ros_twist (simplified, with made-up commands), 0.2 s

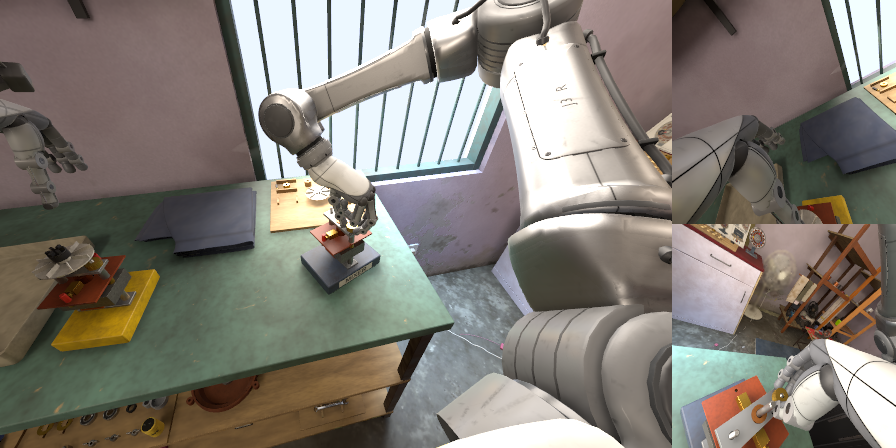R 468 -249 155, -2 -1 -100, -78 -63 2, 15, tips 16 35 134, 26 66 135, 6 66 136, -11 46 61. L 658 190 276, 0 0 -100, -100 0 0, 104, tips 9 10 133, 25 -112 135, 6 -113 135, -11 -113 131. Base. Head -27 41. Camera 131 -39 495, 67 -35 -65, -46 -89 0

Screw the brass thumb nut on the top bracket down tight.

right_twist: {linear: {x: 0.000, y: 0.000, z: 0.000}, angular: {x: -0.01, y: 0.01, z: 0.35}}
right_gripper: {position: 0.016}
right_thumb: {thumb_x: 0.000, thumb_y: -0.025, thumb_z: 0.005}
right_index: {index_x: 0.000, index_y: 0.015, index_z: 0.005}
right_middle: {middle_x: 0.000, middle_y: 0.021, middle_z: 0.005}
right_ring: {ring_x: 0.000, ring_y: 0.000, ring_z: 0.000}
left_twist: {linear: {x: 0.000, y: 0.000, z: 0.000}, angular: {x: 0.00, y: 0.00, z: 0.00}}
left_gripper: {position: 0.104}
left_thumb: {thumb_x: 0.000, thumb_y: 0.000, thumb_z: 0.000}
left_index: {index_x: 0.000, index_y: 0.000, index_z: 0.000}
left_middle: {middle_x: 0.000, middle_y: 0.000, middle_z: 0.000}
left_ring: {ring_x: 0.000, ring_y: 0.000, ring_z: 0.000}
cmd_vel: {linear: {x: 0.000, y: 0.000}, angular: {z: 0.00}}
head: {pan: 0.00, tilt: 0.00}
